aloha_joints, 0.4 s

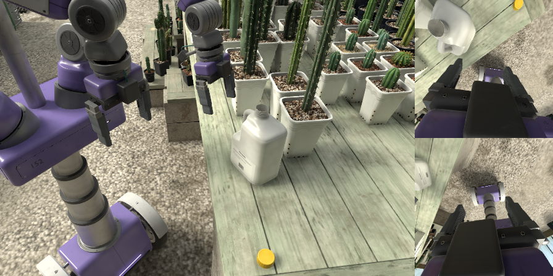R joints -39 30 -12 91 -12 69 34, 429 1 418, 0 0 -100, 0 -100 0, 94. L joints 18 15 7 113 -29 38 6, 453 293 331, 25 -1 -97, -2 -100 1, 94. Torso joints 366. Camera 847 -259 793, -47 59 -66, 78 62 0
[0.313, 0.256, 0.130, 1.965, -0.510, 0.660, 0.113, 1.00, -0.685, 0.528, -0.211, 1.595, -0.216, 1.205, 0.589, 1.00, 0.366]

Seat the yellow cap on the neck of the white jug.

[0.146, 0.498, 0.018, 1.893, -0.720, 0.389, 0.387, 0.74, -0.685, 0.528, -0.211, 1.595, -0.216, 1.206, 0.588, 1.00, 0.366]
